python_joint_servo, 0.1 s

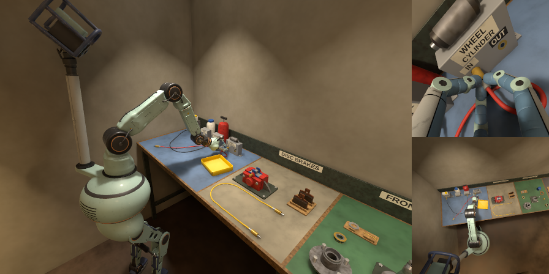R joints 28 45 108 8 -41 158, 562 -355 892, 70 -51 -49, -59 -4 -80, 5, tips 0 -6 142, 11 8 144, -10 7 144. Torso joints 281. Base. Camera -609 -788 1534, 82 41 -41, 45 -89 0
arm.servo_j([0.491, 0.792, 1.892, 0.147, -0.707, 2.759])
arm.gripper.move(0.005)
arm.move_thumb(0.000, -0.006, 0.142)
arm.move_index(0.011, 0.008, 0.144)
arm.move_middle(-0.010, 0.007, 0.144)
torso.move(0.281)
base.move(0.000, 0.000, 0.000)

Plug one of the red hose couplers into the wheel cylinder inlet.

arm.servo_j([0.494, 0.801, 1.888, 0.135, -0.728, 2.766])
arm.gripper.move(0.000)
arm.move_thumb(0.000, -0.001, 0.137)
arm.move_index(-0.006, -0.004, 0.134)
arm.move_middle(0.007, -0.004, 0.133)
